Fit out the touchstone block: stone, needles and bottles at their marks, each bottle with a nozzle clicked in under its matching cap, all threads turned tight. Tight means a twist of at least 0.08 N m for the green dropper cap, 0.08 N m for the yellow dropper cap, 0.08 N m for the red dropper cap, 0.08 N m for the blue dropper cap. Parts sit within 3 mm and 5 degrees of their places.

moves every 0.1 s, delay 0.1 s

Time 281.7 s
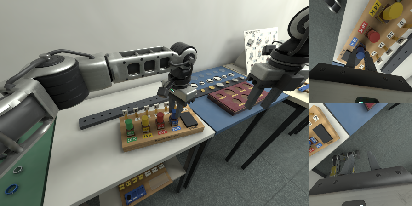C539 R574558321500600500600500504040e618510264 L517579336501600500440500580024e452525303

hold
L500500501500500501510
L500500501500500501507
L500500500500500500500
hold
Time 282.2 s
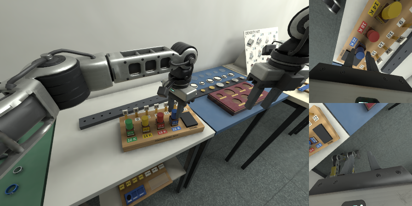C539 R574558321500600500600500504040e618510264 L517579336500600500440500580031e453525302

L500500500500488500500
L500500500500465500500
L500500500500450500500
L500500500500446500500
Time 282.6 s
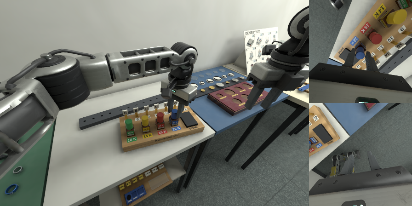C539 R574558321500600500600500504040e618510264 L517579336500600500417500555031e453525302

L500500500500445500500
L500500500500445500500
L500500500500446500500
L500500500500446500500
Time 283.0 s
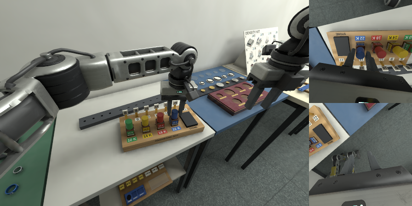C539 R574558321500600500600500504040e618510264 L517579336500600500403500476031e453525302

L500500500500445500500
L500500500500445500500
L500500500500445500500
L500500500500445500500
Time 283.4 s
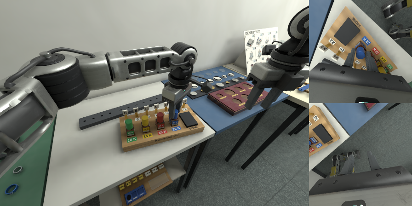C539 R574558321500600500600500504040e618510264 L517579336500600500453500412031e453524302

L500500500500445500500
L500500500500445500500
L500500500500446500500
L500500500500446500500
